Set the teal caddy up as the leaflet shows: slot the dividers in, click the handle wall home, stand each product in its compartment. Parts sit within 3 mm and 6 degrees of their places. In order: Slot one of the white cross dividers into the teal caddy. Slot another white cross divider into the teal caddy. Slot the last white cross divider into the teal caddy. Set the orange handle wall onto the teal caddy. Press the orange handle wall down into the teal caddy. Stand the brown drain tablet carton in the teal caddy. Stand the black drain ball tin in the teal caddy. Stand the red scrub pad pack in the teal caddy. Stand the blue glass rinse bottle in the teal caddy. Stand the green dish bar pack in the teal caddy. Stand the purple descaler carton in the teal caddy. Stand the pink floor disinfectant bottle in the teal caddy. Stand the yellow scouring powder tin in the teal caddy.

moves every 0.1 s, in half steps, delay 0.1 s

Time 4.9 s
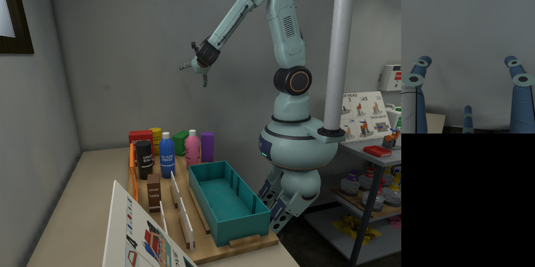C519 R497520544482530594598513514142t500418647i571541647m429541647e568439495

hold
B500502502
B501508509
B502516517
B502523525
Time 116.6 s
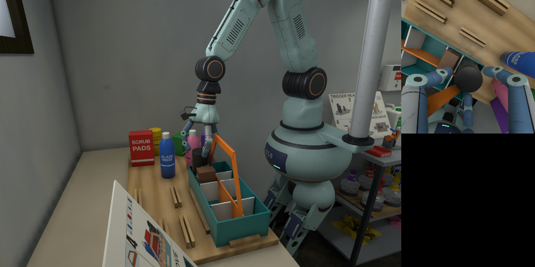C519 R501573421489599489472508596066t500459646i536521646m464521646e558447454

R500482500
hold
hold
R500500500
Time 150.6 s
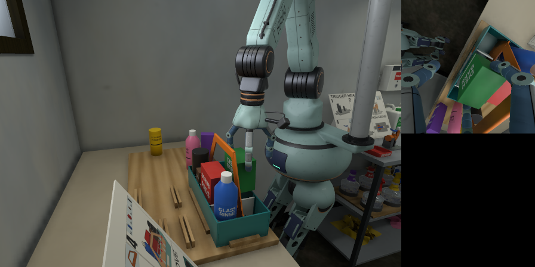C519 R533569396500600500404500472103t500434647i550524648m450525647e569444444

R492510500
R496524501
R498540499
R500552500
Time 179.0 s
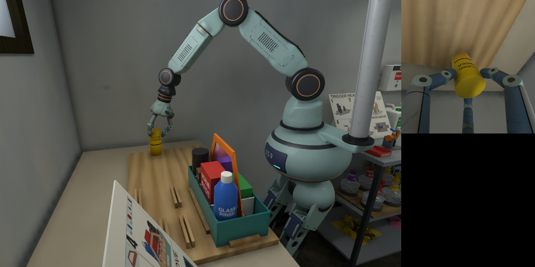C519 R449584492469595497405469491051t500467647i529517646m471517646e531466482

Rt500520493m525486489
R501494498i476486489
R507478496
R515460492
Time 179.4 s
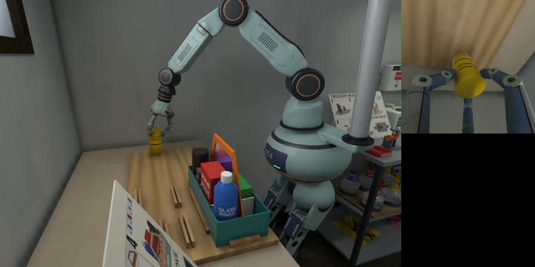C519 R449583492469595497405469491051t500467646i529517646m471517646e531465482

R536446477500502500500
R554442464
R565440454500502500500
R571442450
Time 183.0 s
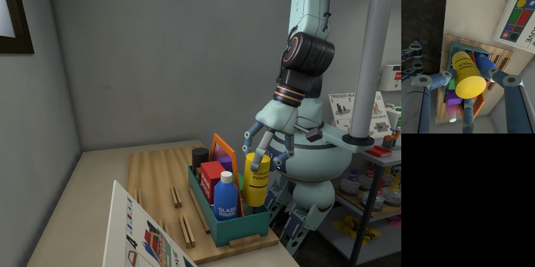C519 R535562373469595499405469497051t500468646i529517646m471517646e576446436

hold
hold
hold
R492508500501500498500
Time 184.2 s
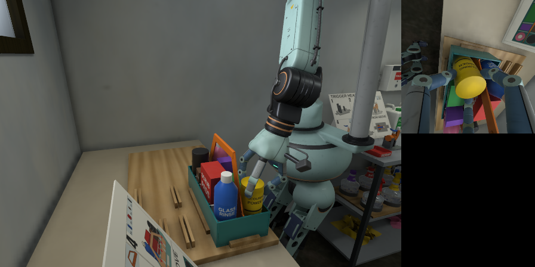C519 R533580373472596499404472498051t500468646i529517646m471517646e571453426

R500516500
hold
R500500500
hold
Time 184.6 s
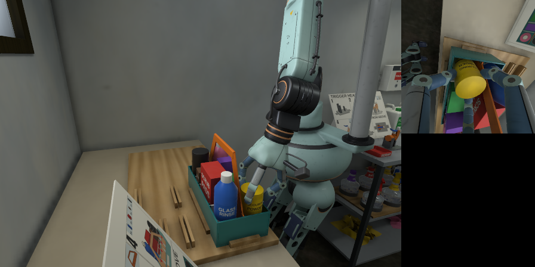C519 R533583373472596499404472498051t500468646i529517646m471517646e569455424

hold
R500500500t500510497i487494496m514494496
Rt500499500i499500500m501500500
Rt500498500i502501500m498501500
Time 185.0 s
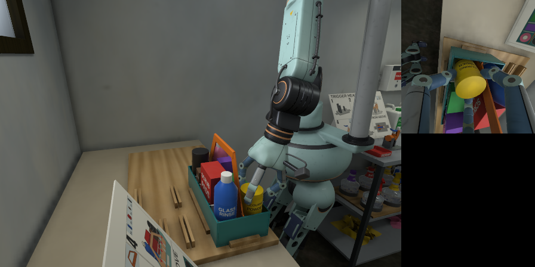C519 R533583373472596499404472498052t500467646i530518646m471518646e569455424

Rt500496500i503502500m497502500
Rt500493500i505503500m495503500
Rm495502500
Rm497501500
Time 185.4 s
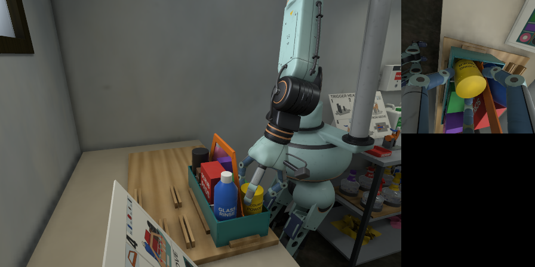C519 R533583373472596499404472498062t500461646i534520647m467520646e569455424

Rt500499500i501500500
hold
hold
hold
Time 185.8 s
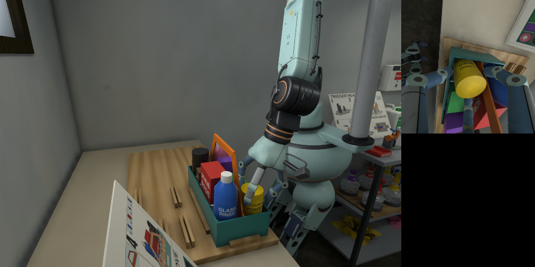C519 R533583373472596499404472498066t500459646i536521647m465521646e569455424

hold
R500488500
R500468500
R500458500
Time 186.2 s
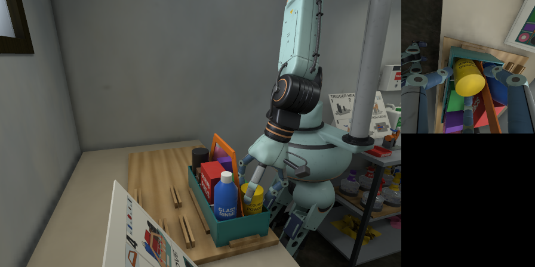C519 R533581373472596499404471498066t500459646i536520647m465521646e570454424

R500458500
R500470500
R500484500
hold
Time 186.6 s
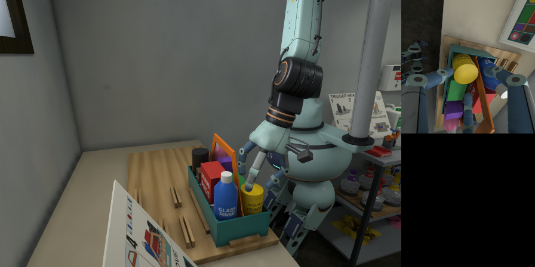C519 R533573373472596499404472498066t500459646i536520647m465521646e572450429

hold
hold
hold
hold
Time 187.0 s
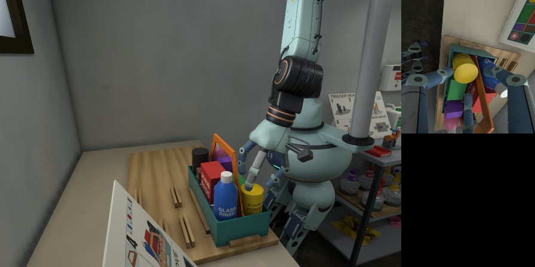C519 R533573373472596499404472498066t500459646i536520647m465521646e572450429

hold
R509476505
R518450509
R526428512
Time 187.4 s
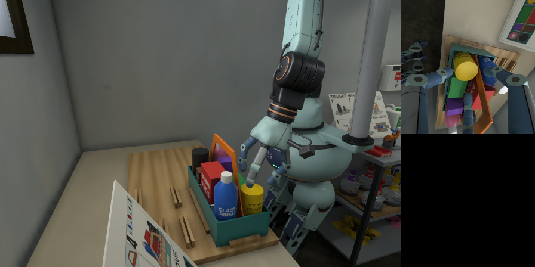C519 R534569374471596499404471498066t500459646i536520647m465521646e573449431

R531416509
R535414508
R536422506
R528440504
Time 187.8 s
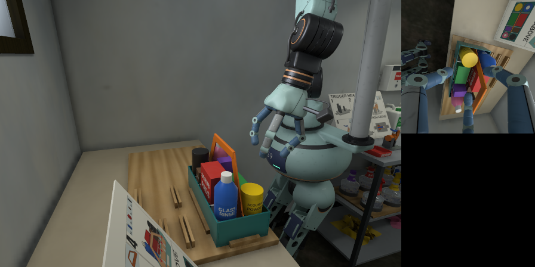C519 R542552376471596499404471498066t500459646i536520647m465521646e580442443

R520458504
R510480503
R502494501
hold
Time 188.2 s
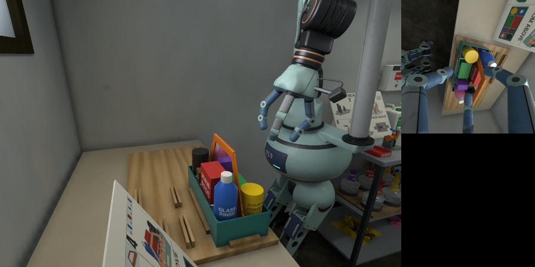C519 R545544377472596499404472498066t500459646i536520647m465521646e584439449

hold
hold
hold
hold
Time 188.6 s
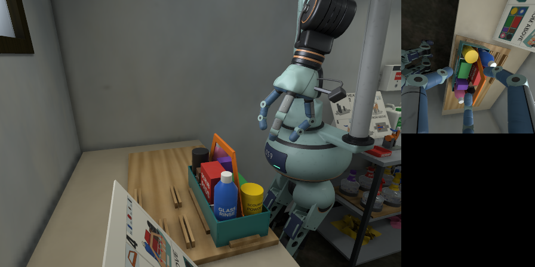C519 R545544377472596499404472498066t500459646i536520647m465521646e583439449

hold
hold
hold
hold
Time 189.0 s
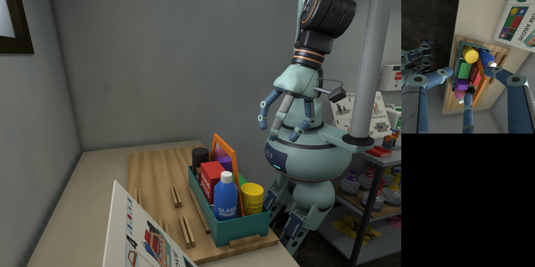C519 R545544377472596499404472498066t500459646i536520647m465521646e583439449

hold
hold
hold
hold
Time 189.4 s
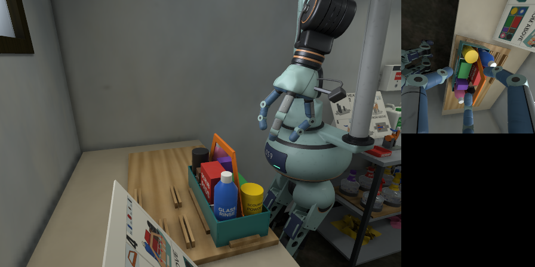C519 R545544377472596499404472498066t500459646i536520647m465521646e583439449

hold
hold
hold
hold
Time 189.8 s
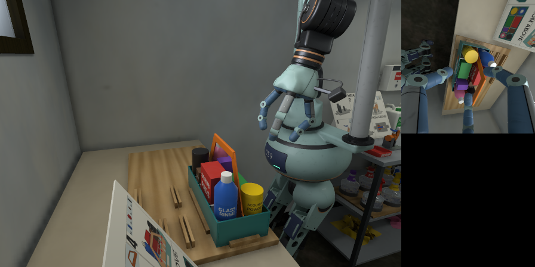C519 R545544377472596499404472498066t500459646i536520647m465521646e583439449

done
